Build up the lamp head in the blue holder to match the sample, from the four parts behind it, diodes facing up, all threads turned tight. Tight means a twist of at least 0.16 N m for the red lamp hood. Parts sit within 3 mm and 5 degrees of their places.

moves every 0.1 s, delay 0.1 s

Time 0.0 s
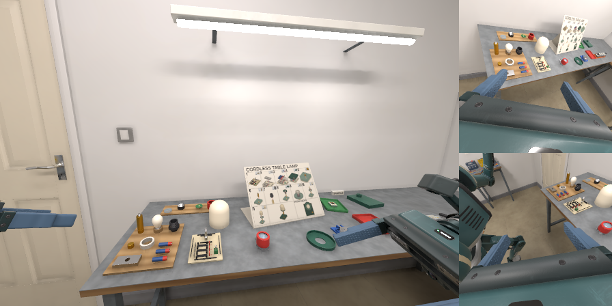C510 R549555300413546516515495599110e630577244 L416546319542551575590484460110e372580240 E492510

hold
R500498500 L500498500
R500493500e500493500 L500493500e500493500
R500485500e500485500 L500486500e500485500
R500479500e500479500 L500478500e500479500
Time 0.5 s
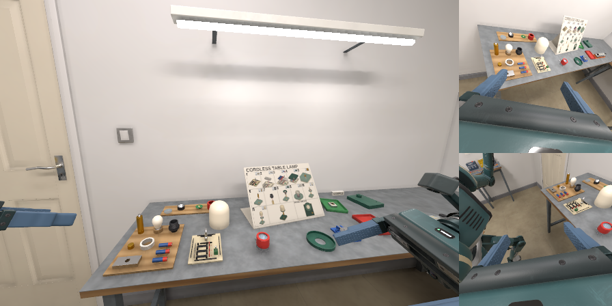C510 R549554300413546516515495599110e630578244 L416546319542551575590484460110e372580240 E492510

R500474500e501475502 L500474500e499475502
R500475500e501477502 L500475500e499476501
R500478500e500479501 L500479500e500479500
R500479500e500479500 L500479500e500479500
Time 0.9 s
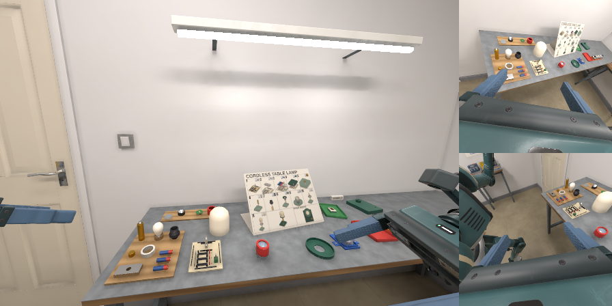C510 R549553300413546515515495599110e631577245 L416545319542551575590484460110e371579240 E492510

R500480500e500480499 L500480500e500480500
R500480500e500480500 L500480500e500480500
R500481500e500481500 L500480500e500480500
R500481500e500481500 L500481500e500481500
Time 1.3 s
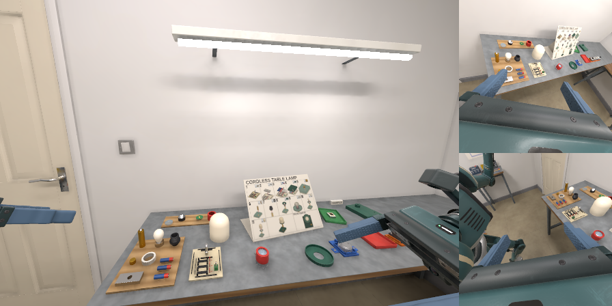C510 R549553300413546516515495599110e631577244 L416545319542551575590484460110e371579240 E492510

R500481500e500481500 L500481500e500481500
R500481500e500481500 L500482500e500482500
R500482500e500482500 L500482500e500482500
R500485500e499484499 L500484500e501484499
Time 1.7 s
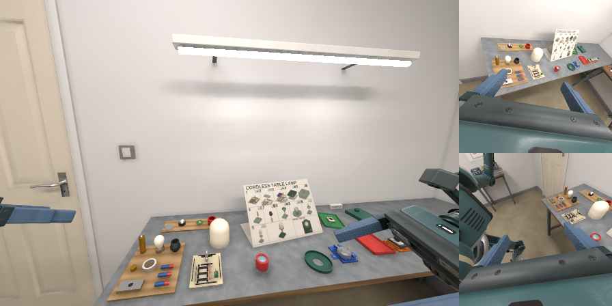C510 R549553300413546516515495599110e631577245 L416544319542551575590484460110e371579240 E492510

R500490500e498487497 L500489500e502488497
R500496500
hold
hold
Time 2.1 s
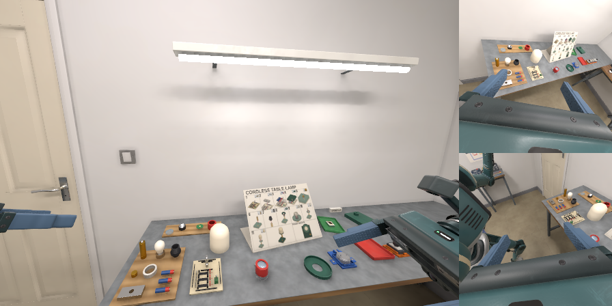C510 R549555300413546516515494599110e630577244 L416547319542551575590484460110e372580239 E492510

hold
hold
B501499499
B507497494
B516494486
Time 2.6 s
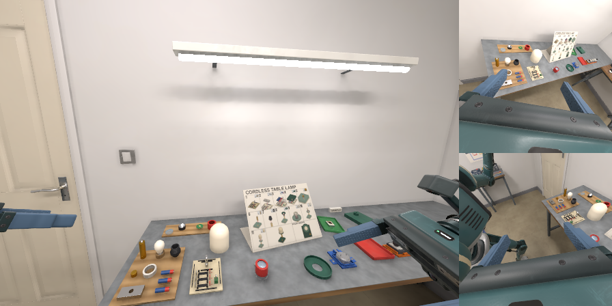C510 R549555300413546516515495599110e630577244 L416547319542551575590484460110e372580239 E492510

B526490477
B535486469
B542482461
B549479455
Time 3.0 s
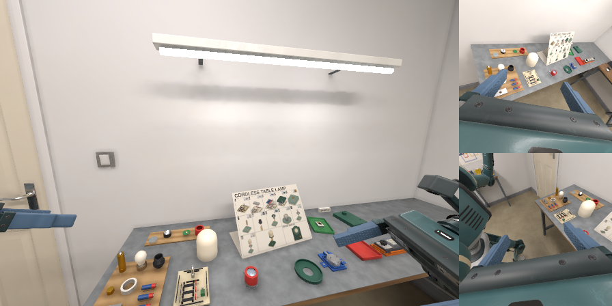C510 R549555300413546516515494599110e630577243 L416547319542551575590484460110e371580236 E492510

B555476450
B560474446
B562472442
B564472441
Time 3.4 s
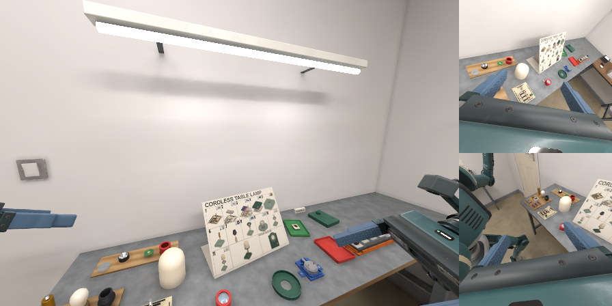C510 R549555300413547516515495599110e629577243 L416547319542551575590484460110e371580233 E492510

B564472441
B564472442
B561472443
B558474447
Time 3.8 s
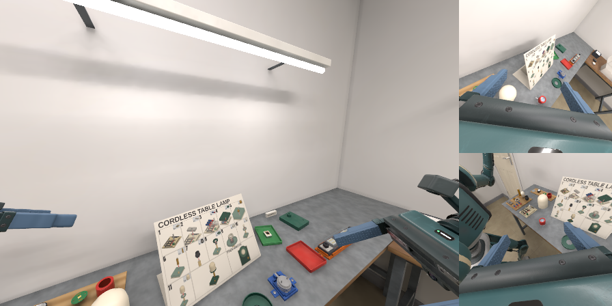C510 R549555300413546516515495599110e629577243 L416547319542551575590484460110e371580233 E492510

B552477452
B546481458
B538484464
B530488472
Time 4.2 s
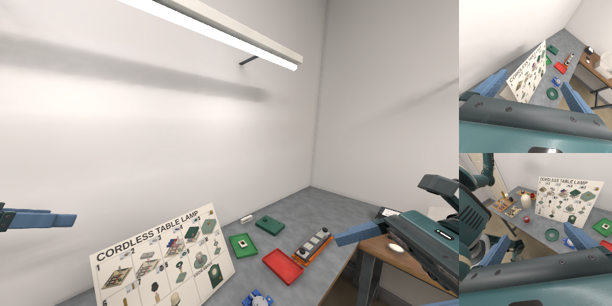C510 R549555300413546516515495599110e630577243 L416547319542551575590484460110e371580235 E492510

B522491480
B512495489
hold
hold
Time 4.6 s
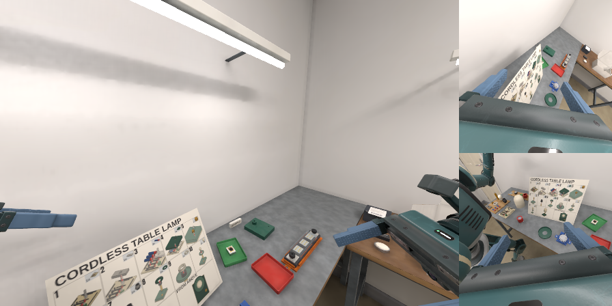C510 R549555300413546515515495599110e630577243 L416547319542551575590484460110e371580239 E492510

hold
hold
hold
hold
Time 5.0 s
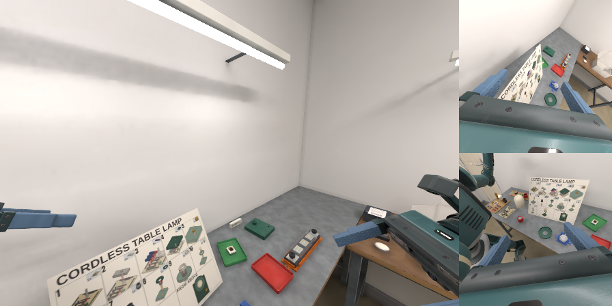C510 R549555300413546516515495599110e630577243 L416547319542551575590484460110e372580239 E492510

hold
E507507
E529529
E561561
E591591
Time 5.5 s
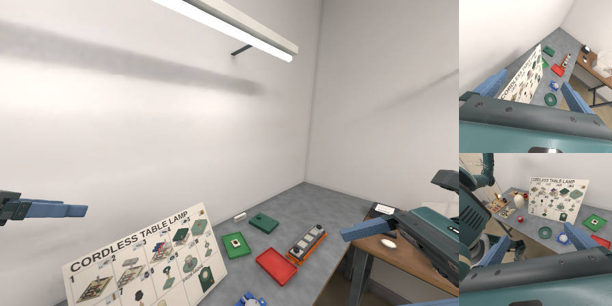C513 R553554297414546521520495598110e631576236 L421545324547551572588484455110e373578247 E495513

E605606
E599599
E572572
hold
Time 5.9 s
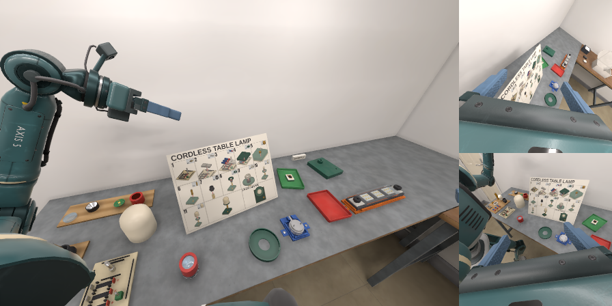C537 R576544271429546553558495582110e624566184 L467535349572551548563484424110e391569297 E519537

hold
hold
hold
hold
hold
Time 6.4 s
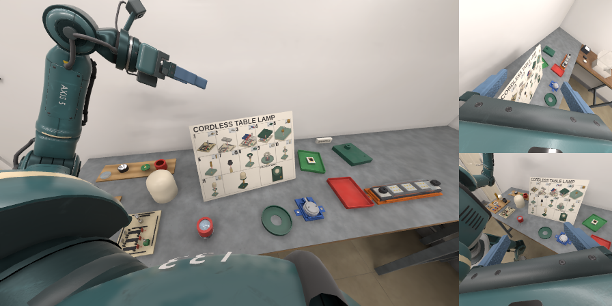C542 R580542264434546560565495576110e620564173 L478533352576551541555484418110e399566308 E524542

L497501501500500500460
L484506504500499501460
L468514509499498502460
L453523513498496504460e492520480
L444531516497495505466e496524479
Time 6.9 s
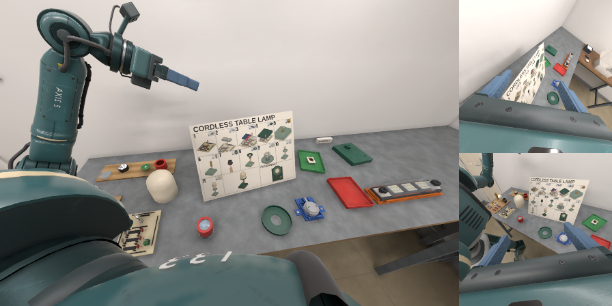C542 R580542264434546560565495576110e620564174 L472536354575552542556484419091e396569304 E524542

L442538517497493506500e498525478
L442542516496492507500e499523478
L444546515496492508500
L446550515496492509500
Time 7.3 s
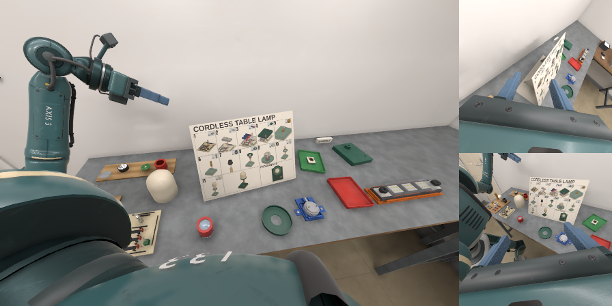C542 R580542264434546560565495576110e620564173 L448550360567559546564485425057e396579295 E524542

L449554514496491509500
L452555513496490509500
L455557512497490509500
L457560512497491509500
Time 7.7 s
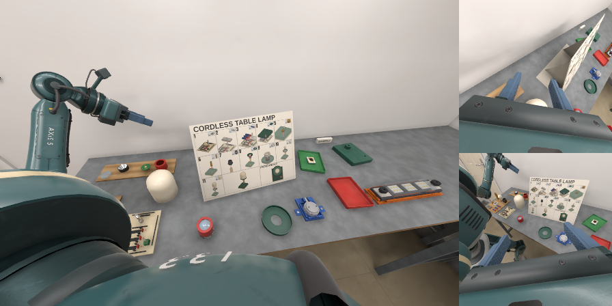C542 R580542264434546560565495576110e620564173 L427571366553569549574490434057e395587285 E524542

L460562511497491508500e505515481
L463562510497492507500e507515483
L468561508498493506500e507514485
L474559507499494506500e507512487
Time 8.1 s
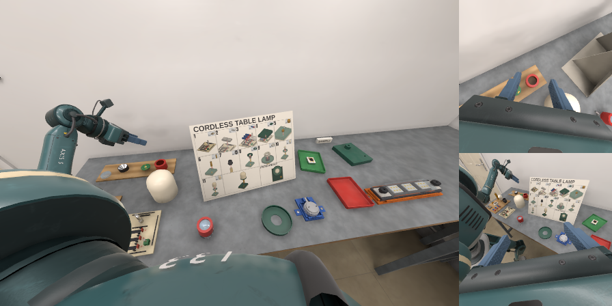C542 R580542264434546560565495576110e620564173 L410596371540576552583495444057e397593277 E524542

L481551505499495505500e508510491
L487542503
L493531502500498501500
L497521501
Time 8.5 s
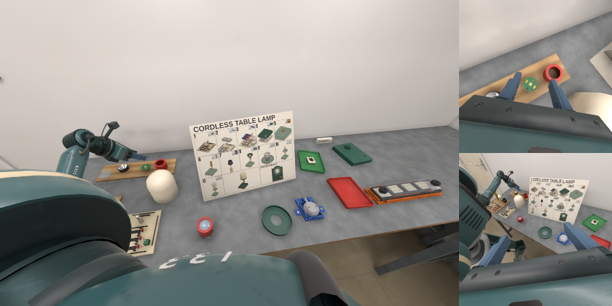C542 R580542264435546560565495576110e620564173 L401618373532579553586500449057e400597273 E524542

L499510501
L500504500
hold
hold
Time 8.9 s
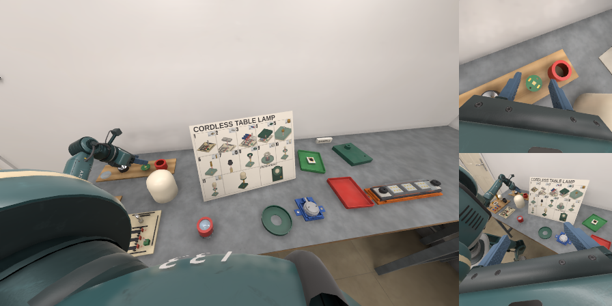C542 R580542264434546560565495576110e620564173 L400624373531578554587500450057e401598273 E524542

hold
L502508502
L504516503
L503520503
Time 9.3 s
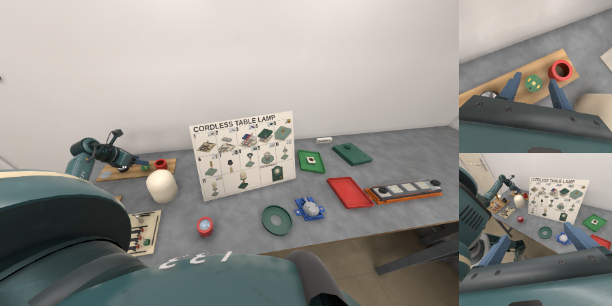C542 R580542264434546560565495576110e620564174 L401626374531579553587500450057e401599273 E524542

L501517502
L501514500
L501510500
L500506500
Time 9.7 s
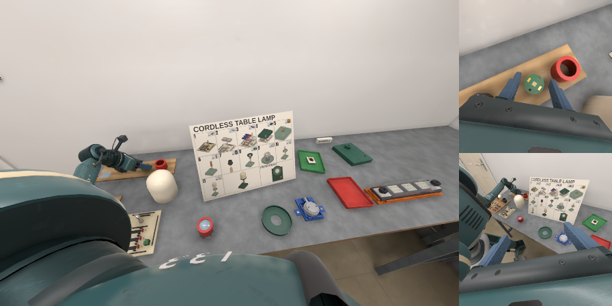C542 R580542264435546560565495576110e620564173 L402633374531579554587500450057e403600273 E524542

hold
hold
hold
L500499500500500500482
hold
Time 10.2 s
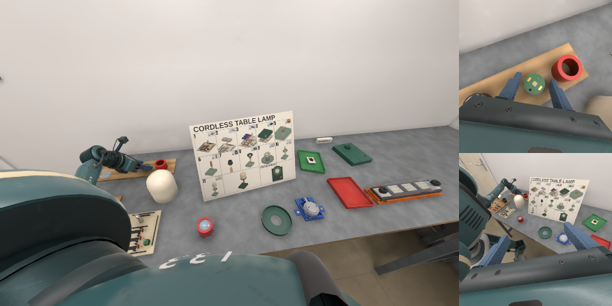C542 R580542264434546560565495576110e620564173 L401633374531578554587500450057e403600272 E524542

L500500500
hold
L500500500500500500495
hold
L500492500
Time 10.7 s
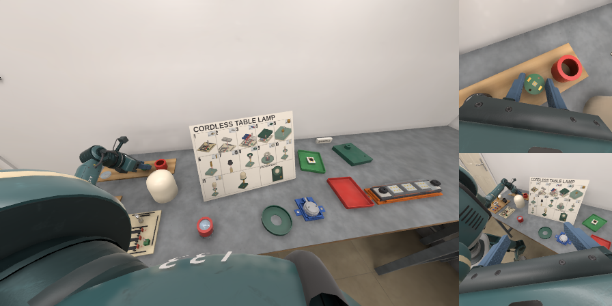C542 R580542264434546560565495576110e620564173 L401633374531578554587500450041e403600272 E524542

L501477501e496496504
L503459504500500502500e493492509
L507446508499499506500e489486514
L512439510499497509500e487481519
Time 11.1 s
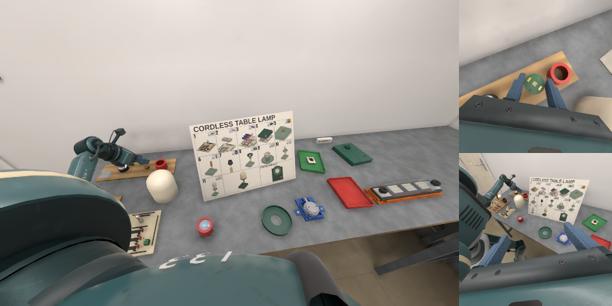C542 R580542264434546560565495576110e620564173 L402621375529579554587502450041e402599274 E524542

L518438511500496512500e488479523
L523439510501496513500
L526440509502496513500
L529441506503496512500
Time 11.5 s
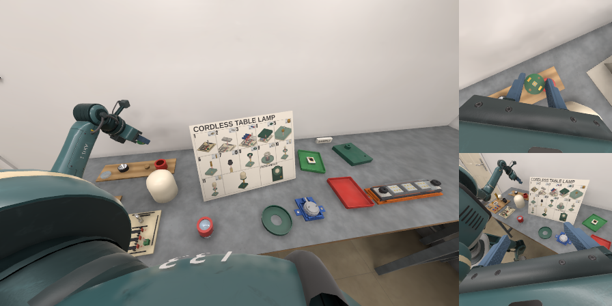C542 R580542264435546560565495576110e620564173 L410596379511583555588517456041e396590283 E524542

L533443503504497510500e496469531
L538444500505498508500e497466530
L542447497505499506500e494456528
L546452492504501503500e496453526
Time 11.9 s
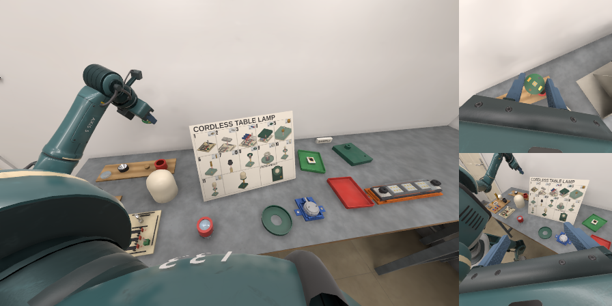C542 R580542264435546560565495576110e620564173 L425572380497580560586533461041e394576296 E524542

L550458487503502500500e508467528
L555464483502504498500e516478529
L560472479502506496500e517480526
L561480474501508494500e517479522
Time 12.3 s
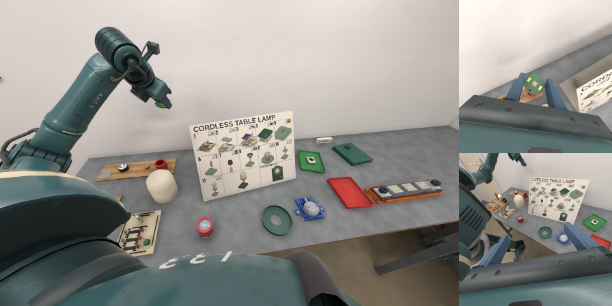C542 R580542264435547560565495576110e620564173 L446555374498577564585535461041e396561307 E524542

L562488470500509493500e516481519
L564496468499510493500e516482518
L565503467498510493500e520486519
L564508467497511492500e523490518
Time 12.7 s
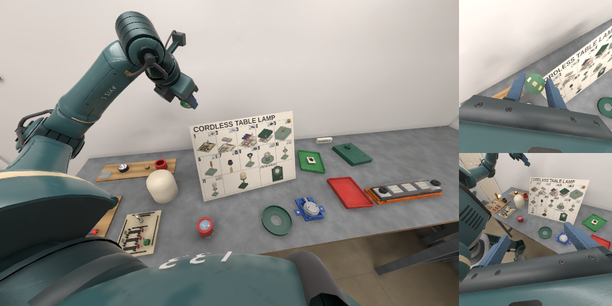C542 R580542264435546560565495576110e620564173 L471552362512576564583528451041e403553316 E524542

L563514468496512492500e529500518
L562519469496512492500e533509517
L562525470495511493500
L560529472495510494500
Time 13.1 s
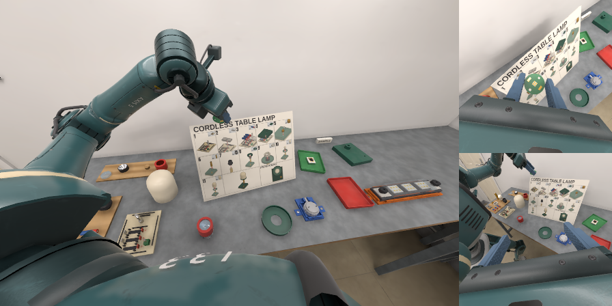C542 R580542264435546560565495576110e620564173 L497558349529577557577517438041e414552324 E524542

L558533475495509495500
L555536477495508495500
L553539479495507496500
L551541481495506497500
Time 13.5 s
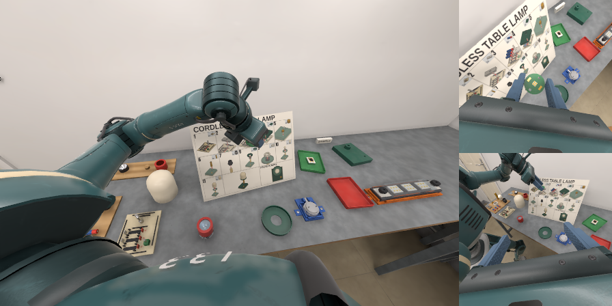C542 R580542264435546560565495576110e620564173 L521572339541578547569507428041e431561328 E524542

L549543483496505497500
L548545483497504498500
L547546483498504499500
L547546483499503499500
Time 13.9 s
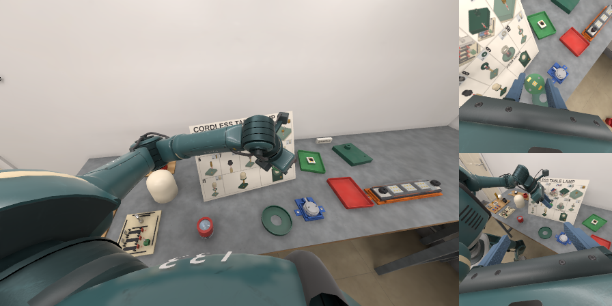C542 R580542264435547560565495576110e620564173 L541591331546580539564501424041e446572327 E524542

L546546482500503499500
L543544480500503499500
L539542480500503499500
L532538483501503499500
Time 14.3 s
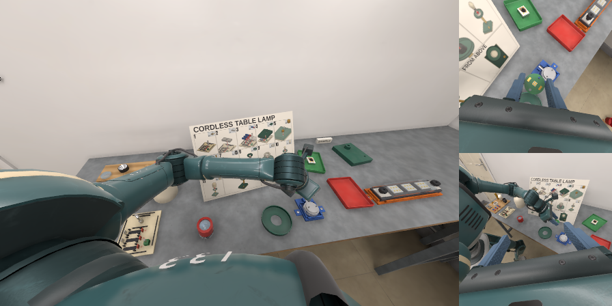C542 R580542264435547560565495576110e620564173 L560609323548580537561500421041e461581321 E524542

L524534486
L515528491501502499500
L508522495
L503514499
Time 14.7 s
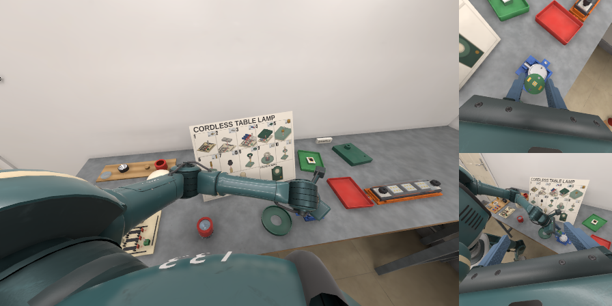C542 R580542264435546560565495576110e619564173 L569623318550579536558500419041e469587315 E524542

L501506500
L500501500
hold
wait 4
L509503505
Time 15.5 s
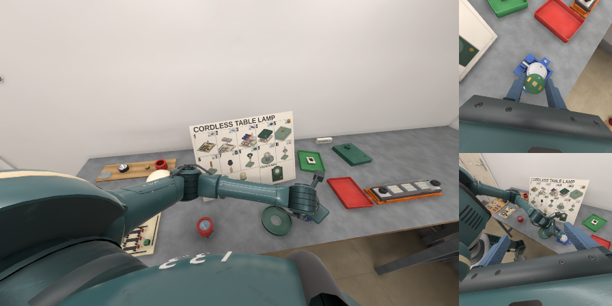C542 R580542264434546560565495576110e620564173 L570625318550578536558500419041e470588314 E524542

L517506509
L519507510
L515507508
L509506505
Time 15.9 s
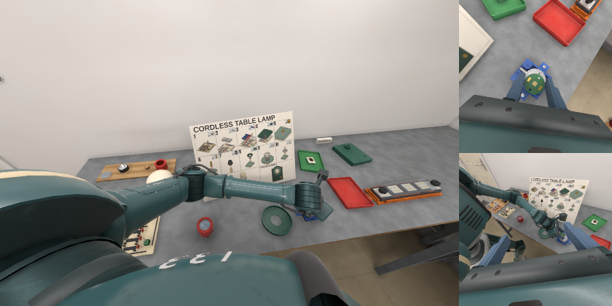C542 R580542264434546560565495576110e619564173 L575627321550579536558500419041e474587313 E524542

L503506502
L500506500
L499507500
L500506500
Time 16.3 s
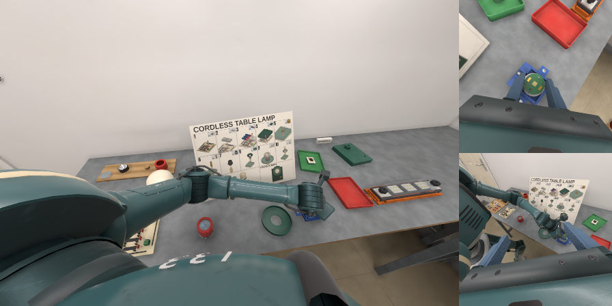C542 R580542264435546560565495576110e620564173 L578630322550579536558500419041e476588312 E524542

L500505500
L500503500
hold
hold
